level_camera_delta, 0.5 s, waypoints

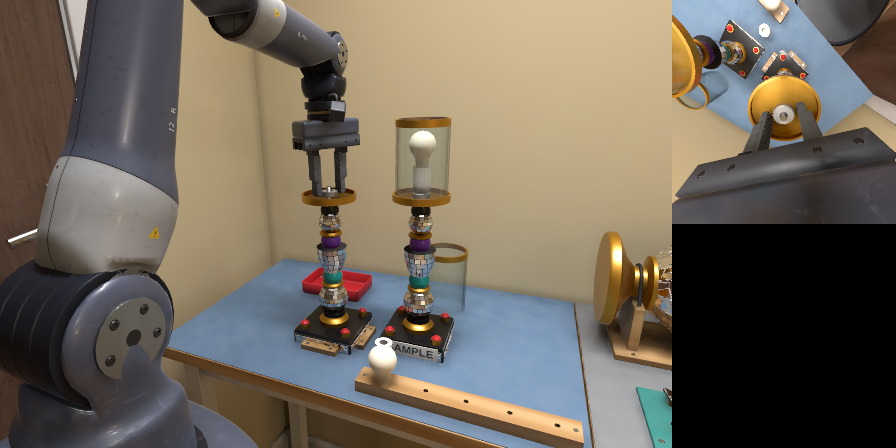R -19 159 745, 1 100 1, -85 1 -52, 38. Base. Camera 458, -1 29 96, 100 4 0

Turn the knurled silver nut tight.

R500501500499405499462 B500500500
